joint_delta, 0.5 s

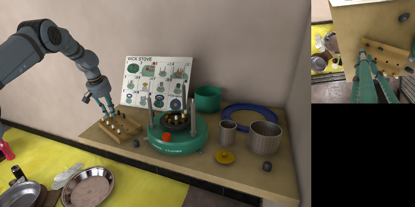R joints -25 8 66 65 -15 41 -28, 725 217 63, 23 3 -97, 59 -80 12, 28. Torso joints 813. Base. Camera 119 -401 523, 77 45 -46, 45 -89 -11

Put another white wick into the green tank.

R500500503500501495502480 B500500500
